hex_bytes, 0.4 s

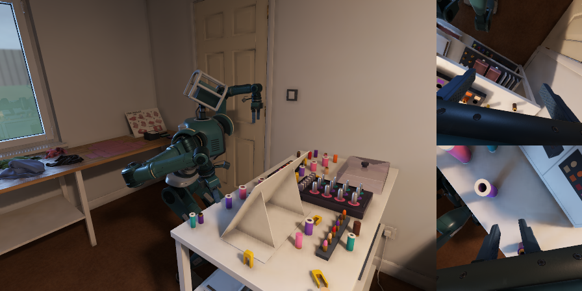R -28 508 900, 22 96 17, 42 7 -91, 33. L 250 325 1623, 0 100 0, 39 0 92, 110. Base. Camera 603, -1 30 96, 100 3 0

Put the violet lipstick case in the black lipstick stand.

4C586E85572776F84FB41800800800800800800000800800800
